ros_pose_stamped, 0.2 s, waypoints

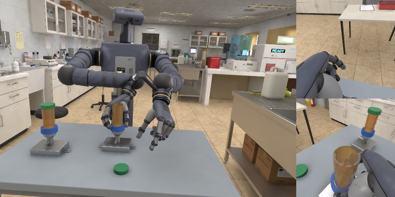R 587 -56 99, 51 8 -86, 17 -99 0, 52, tips 16 12 124, 24 79 125, 6 80 125, -10 43 56, -22 42 51. L 804 25 133, 17 -50 -85, -95 -32 0, 47, tips 15 -4 124, 15 -89 125, 6 -43 74, -10 -40 66, -21 -39 60. Base. Camera 1373 -81 408, -95 18 -24, 17 98 5
right_pose: {position: {x: 0.5874, y: -0.0563, z: 0.0991}, orientation: {x: -0.960, y: -0.081, z: -0.267, w: 0.021}}
right_gripper: {position: 0.0520}
right_thumb: {thumb_x: 0.0162, thumb_y: 0.0124, thumb_z: 0.1245}
right_index: {index_x: 0.0242, index_y: 0.0789, index_z: 0.1254}
right_middle: {middle_x: 0.0063, middle_y: 0.0797, middle_z: 0.1254}
right_ring: {ring_x: -0.0098, ring_y: 0.0428, ring_z: 0.0562}
right_little: {little_x: -0.0218, little_y: 0.0416, little_z: 0.0513}
left_pose: {position: {x: 0.8044, y: 0.0251, z: 0.1328}, orientation: {x: 0.780, y: -0.561, z: 0.226, w: 0.161}}
left_gripper: {position: 0.0471}
left_thumb: {thumb_x: 0.0152, thumb_y: -0.0041, thumb_z: 0.1245}
left_index: {index_x: 0.0150, index_y: -0.0893, index_z: 0.1254}
left_middle: {middle_x: 0.0061, middle_y: -0.0431, middle_z: 0.0743}
left_ring: {ring_x: -0.0097, ring_y: -0.0403, ring_z: 0.0661}
left_little: {little_x: -0.0211, little_y: -0.0393, little_z: 0.0596}
base: {forward: 0.0000, left: 0.0000, turn_left: 0.000}

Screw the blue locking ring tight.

right_pose: {position: {x: 0.5855, y: -0.0569, z: 0.0989}, orientation: {x: -0.963, y: -0.057, z: -0.262, w: 0.015}}
right_gripper: {position: 0.0383}
right_thumb: {thumb_x: 0.0162, thumb_y: 0.0134, thumb_z: 0.1245}
right_index: {index_x: 0.0242, index_y: 0.0780, index_z: 0.1254}
right_middle: {middle_x: 0.0063, middle_y: 0.0787, middle_z: 0.1254}
right_ring: {ring_x: -0.0099, ring_y: 0.0424, ring_z: 0.0569}
right_little: {little_x: -0.0210, little_y: 0.0408, little_z: 0.0520}
left_pose: {position: {x: 0.8035, y: 0.0246, z: 0.1333}, orientation: {x: 0.780, y: -0.561, z: 0.227, w: 0.160}}
left_gripper: {position: 0.0468}
left_thumb: {thumb_x: 0.0152, thumb_y: -0.0042, thumb_z: 0.1245}
left_index: {index_x: 0.0151, index_y: -0.0889, index_z: 0.1253}
left_middle: {middle_x: 0.0061, middle_y: -0.0431, middle_z: 0.0744}
left_ring: {ring_x: -0.0097, ring_y: -0.0402, ring_z: 0.0661}
left_little: {little_x: -0.0209, little_y: -0.0393, little_z: 0.0597}
base: {forward: 0.0000, left: 0.0000, turn_left: 0.001}
